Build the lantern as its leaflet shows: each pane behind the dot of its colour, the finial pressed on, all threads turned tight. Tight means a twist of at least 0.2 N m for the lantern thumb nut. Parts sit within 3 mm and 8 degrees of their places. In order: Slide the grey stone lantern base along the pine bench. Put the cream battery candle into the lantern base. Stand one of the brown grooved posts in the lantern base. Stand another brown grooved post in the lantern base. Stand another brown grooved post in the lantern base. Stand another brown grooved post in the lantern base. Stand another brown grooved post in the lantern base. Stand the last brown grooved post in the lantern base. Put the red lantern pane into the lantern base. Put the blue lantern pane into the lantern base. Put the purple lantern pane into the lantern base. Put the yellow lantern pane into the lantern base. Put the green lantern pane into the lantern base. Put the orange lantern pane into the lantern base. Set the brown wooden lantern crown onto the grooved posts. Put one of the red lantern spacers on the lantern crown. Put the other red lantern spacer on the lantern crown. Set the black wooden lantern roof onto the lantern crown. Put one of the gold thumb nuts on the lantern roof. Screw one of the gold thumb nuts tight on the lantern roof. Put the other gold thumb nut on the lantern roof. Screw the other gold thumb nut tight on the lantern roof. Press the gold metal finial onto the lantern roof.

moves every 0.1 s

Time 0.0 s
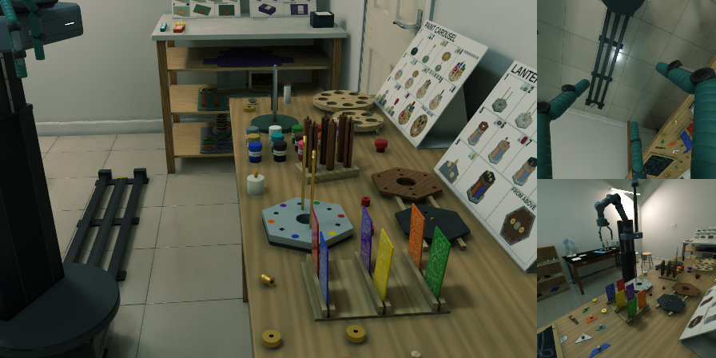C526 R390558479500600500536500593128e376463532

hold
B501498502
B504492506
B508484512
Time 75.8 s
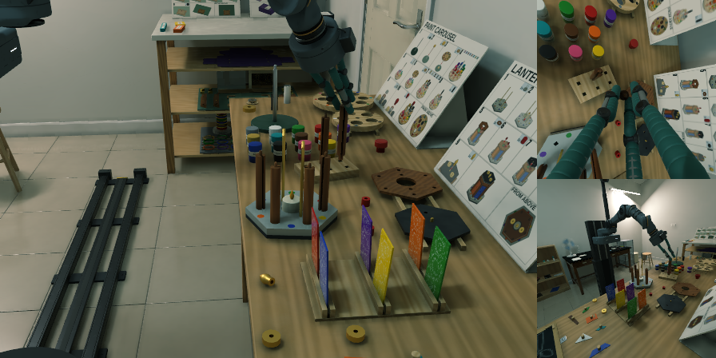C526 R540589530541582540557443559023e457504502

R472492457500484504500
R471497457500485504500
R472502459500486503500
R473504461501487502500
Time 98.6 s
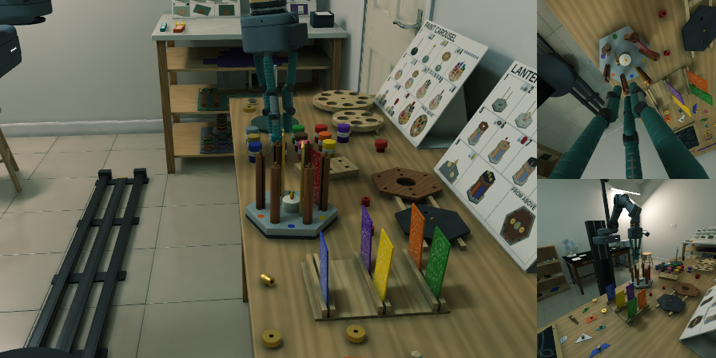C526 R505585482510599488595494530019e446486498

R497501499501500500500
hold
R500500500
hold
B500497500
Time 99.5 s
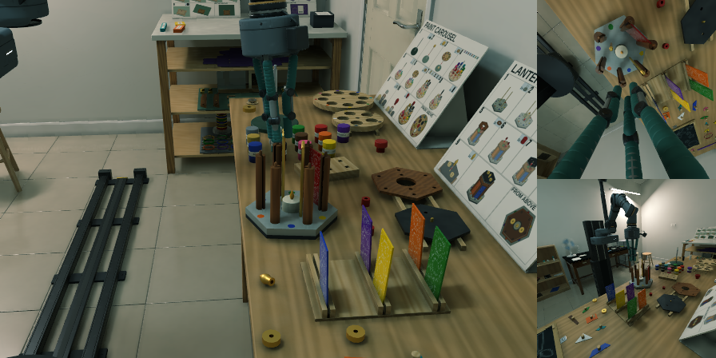C526 R505585473510599488595494530019e446485488

B500444500
B500440500
B500439501
B500440501
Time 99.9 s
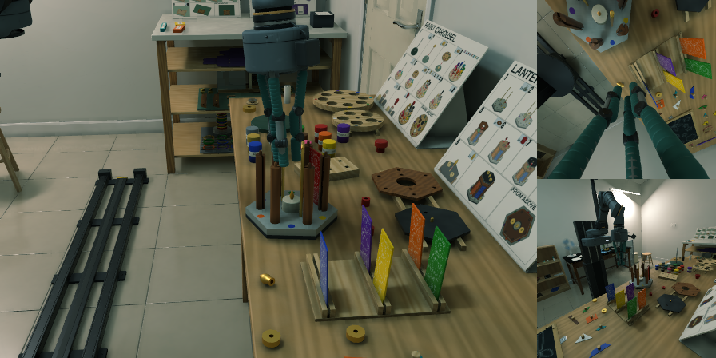C526 R508585446510599489595494530019e449485462

B500446500
B499454500
B499465500
B500477500
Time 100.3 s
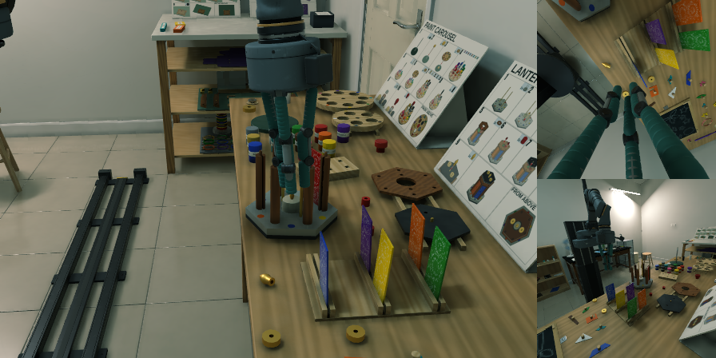C526 R510585425510599489595494530019e451485441

B500491500
hold
hold
hold
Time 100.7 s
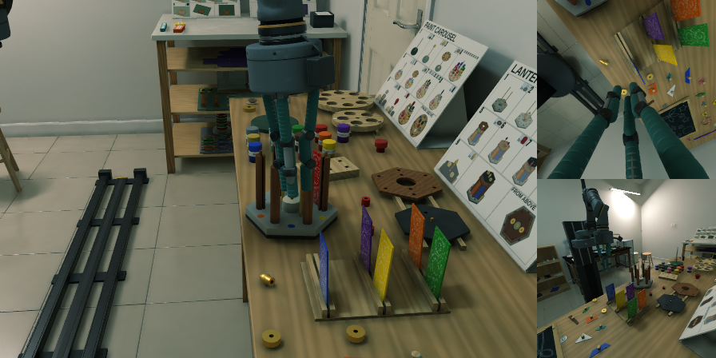C526 R510585424510599489595494530019e451485439

hold
hold
hold
hold
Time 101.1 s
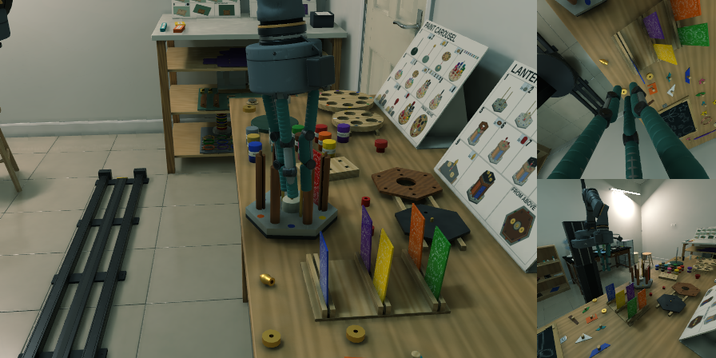C526 R510585423510599489595494530019e451485439

hold
hold
R507506496501502500503
R513512493502504500500
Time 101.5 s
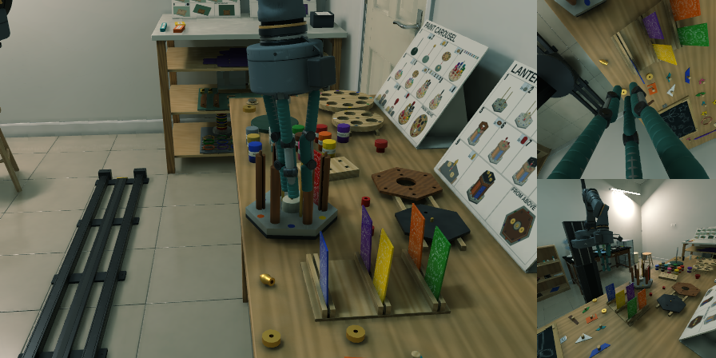C526 R511586423510599489595494529020e452486439

R518518490505507500500
R520521490509510501500
R516520491509511502500
R511517493507509502500
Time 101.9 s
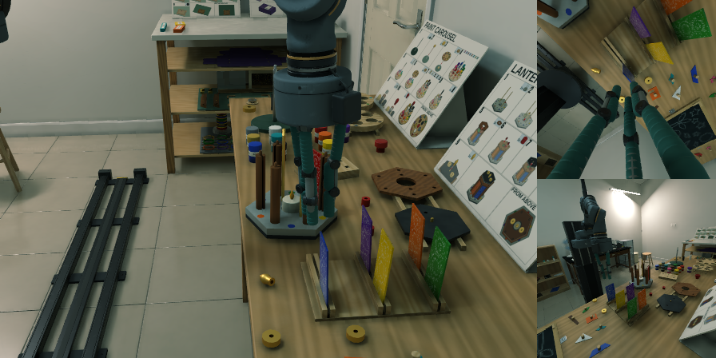C526 R518595419506600498599495515022e460499430

R506514497504505501500
R503511500501502500500
R501506501
hold
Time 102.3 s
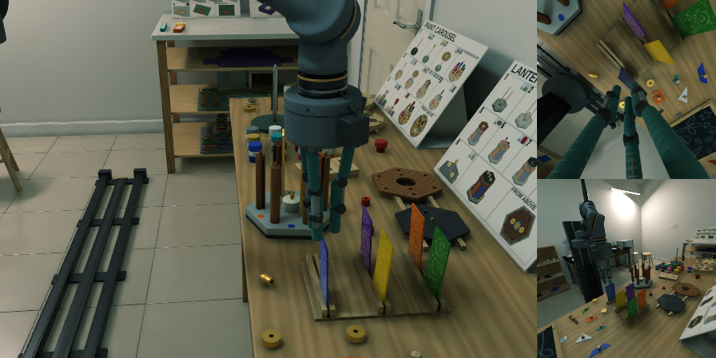C526 R520599418504600501599496511022e462506427

hold
hold
R500506500
R501511501
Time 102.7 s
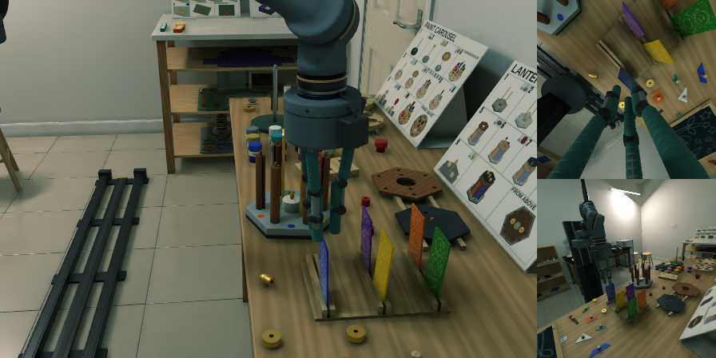C526 R520600418505600501599495511022e462506427

R501514501
R501514500
R501511499
R501507499
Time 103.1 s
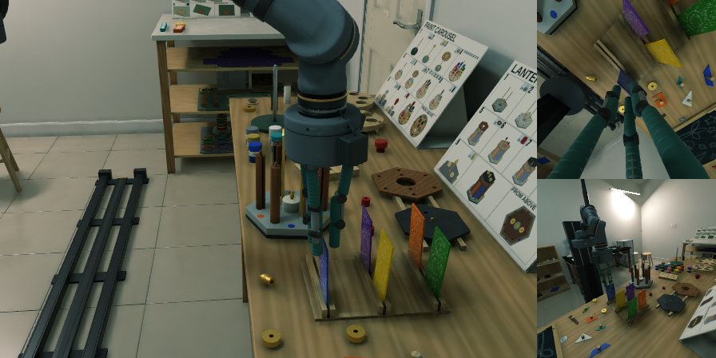C526 R520606418505600501599495511022e463510427

R500504500
hold
hold
hold
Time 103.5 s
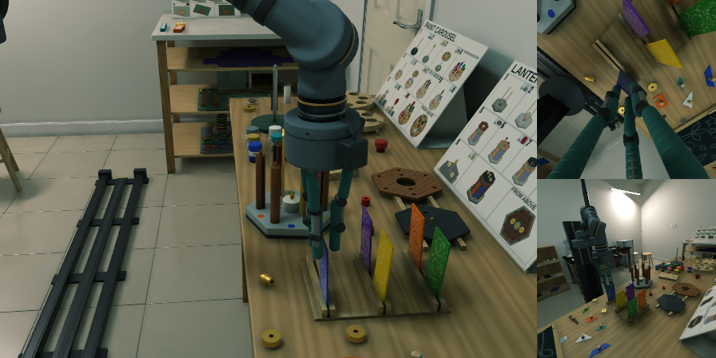C526 R520607418505600501599495511022e463511427

R500499500500500500478
R500498500
hold
hold
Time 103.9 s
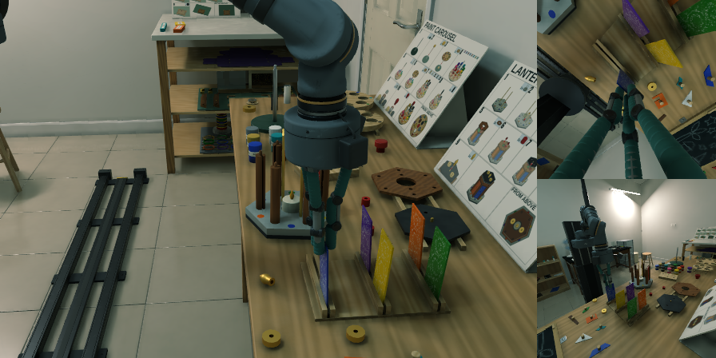C526 R520606418505600501599495511008e463510427

hold
R500499500
R500492500
R499483500
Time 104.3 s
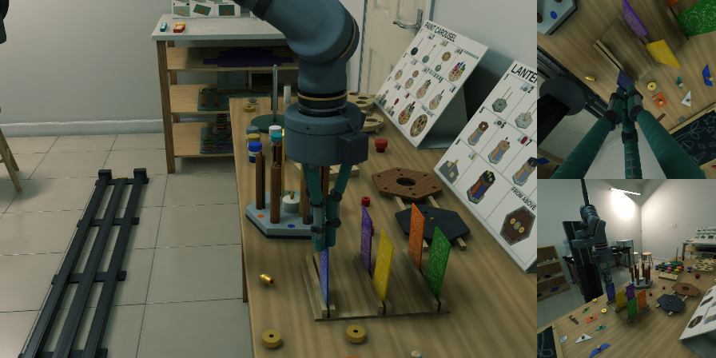C526 R520604418505600501599495511007e463509427

R498474505501495499500
R497468512502488499500
R495464522501480501500
R495463531501474502500
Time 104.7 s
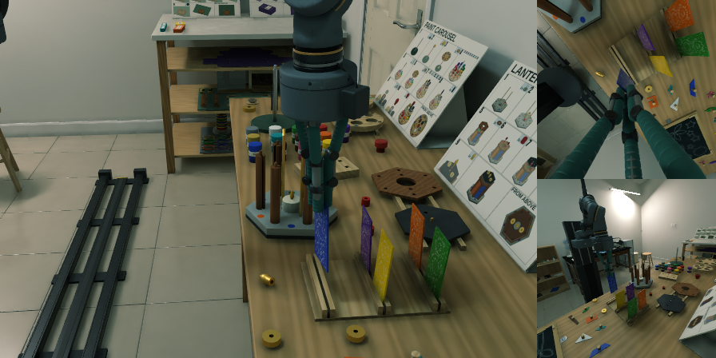C526 R519590425505600504594494532007e460499429

R494466537500470503500
R493469539499469503500
R493472541499468503500
R493474543500468503500
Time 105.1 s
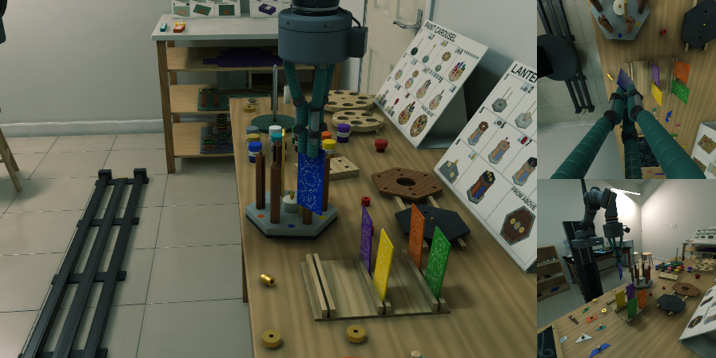C526 R516576443500600503569498572007e458492438

R493477543500468503500
R493480543500468503500
R494483541500470502500
R494488536500474501500
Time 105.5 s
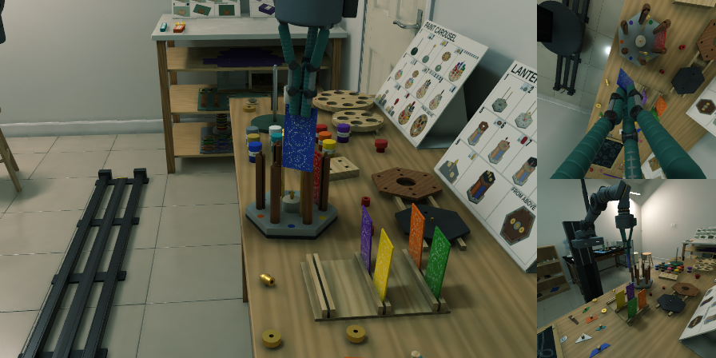C526 R513568461496600502529500596007e458492448

R495493530500478500500
R496497524500482499500
R497502519500488498500
R498506513500493496500
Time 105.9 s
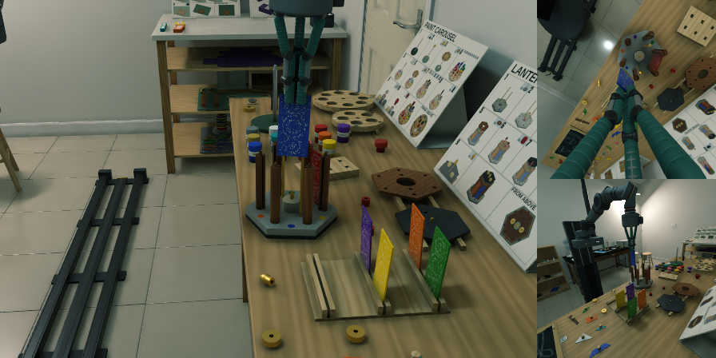C526 R511567471498600500506500600007e456491455

R499509507500496497500
R500508502
R501505500
R501502500500500499500
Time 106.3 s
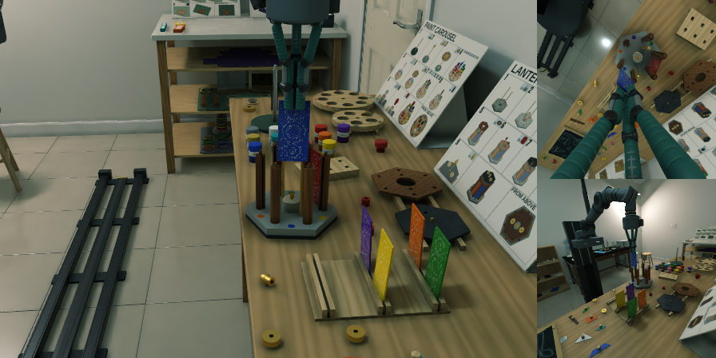C526 R511570472500600500504500600007e455489456

hold
hold
R500500500
R500503500
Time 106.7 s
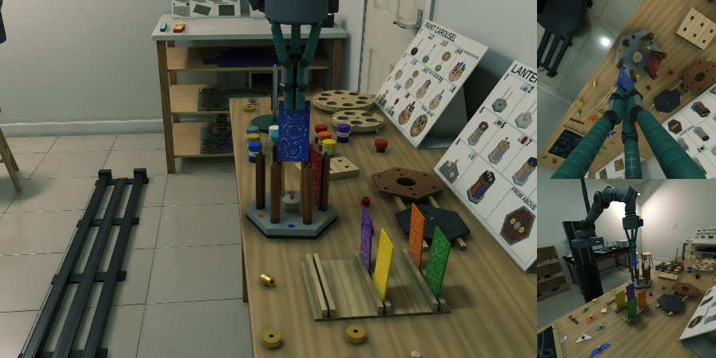C526 R511570472500600500504500600007e454488456

R500505500
R499505500
R499505500501500500500
R500505500
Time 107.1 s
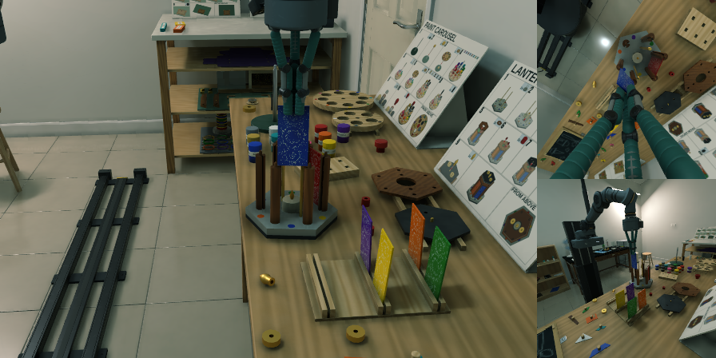C526 R511573472500600501503499600007e454488456

R501505499
R501505500
R500505500
hold
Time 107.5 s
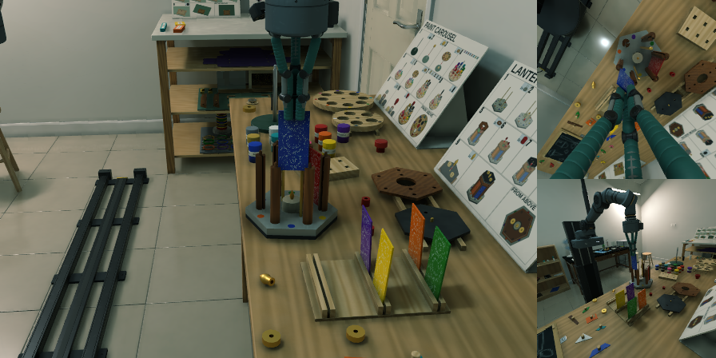C526 R511575472500600501504499600007e455489456

hold
R500501500
R500509500
R500518500
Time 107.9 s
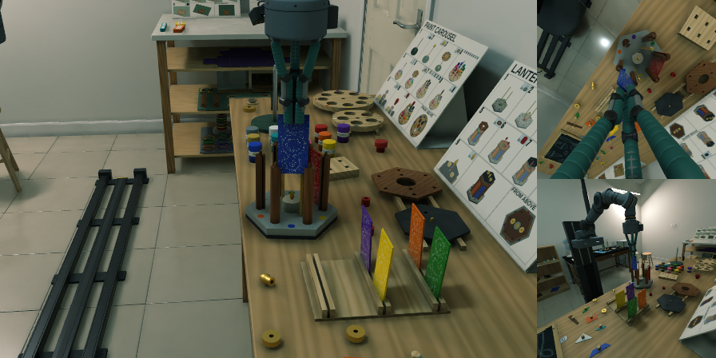C526 R511578472500600501504499600007e455489456

R500526500
R501530500
R500532500
R501531500
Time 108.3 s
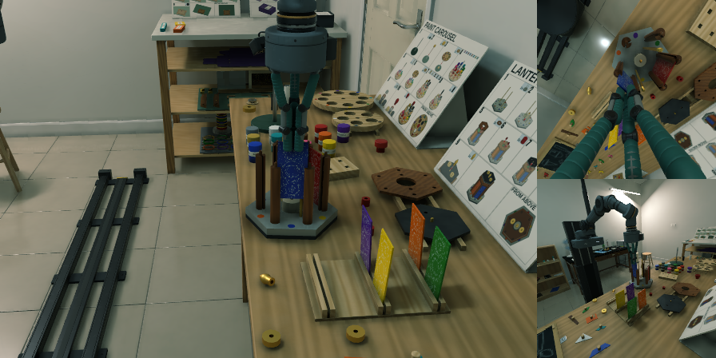C526 R511591472500600501504499600007e458495457

R500529500
R500526500
R500519501
R501512501500499500500
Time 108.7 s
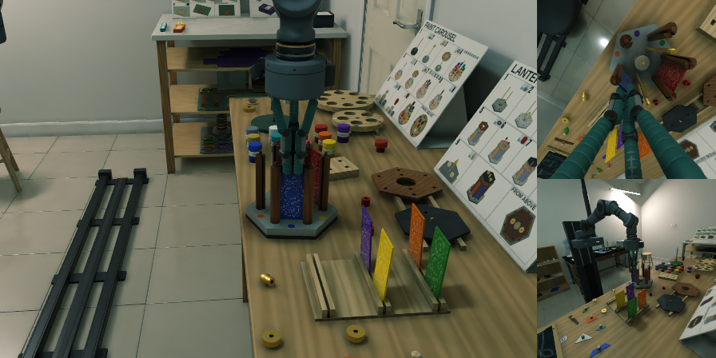C526 R511601472500600501503499600007e460500457

R500506500
hold
hold
hold
R500500500500500500540
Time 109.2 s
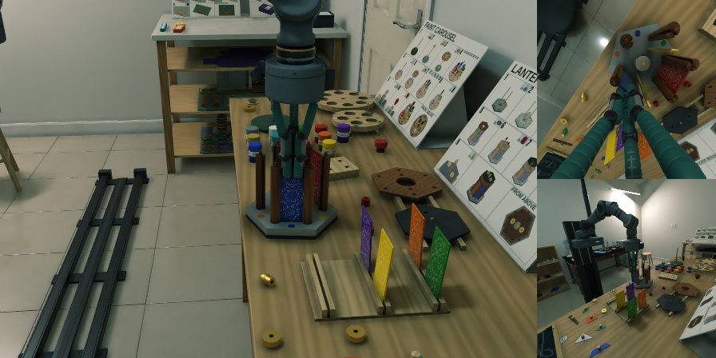C526 R511602472500600501503499600007e460502457

R500500500500500500540
R500500500500500500540
R500500500500500500540
R500500500500500500540
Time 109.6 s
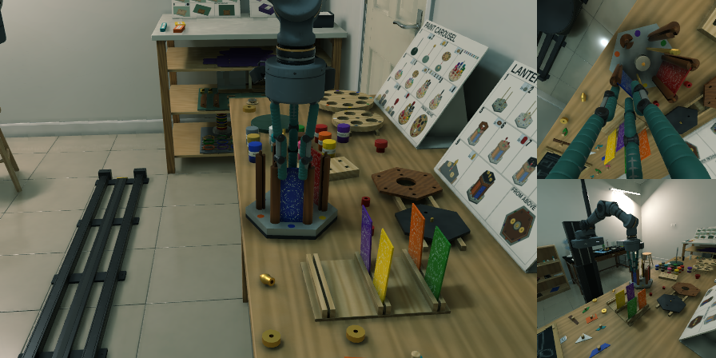C526 R511602472500600501503499600031e460502457

R500500500500500500540
R500500500500500500532
hold
hold
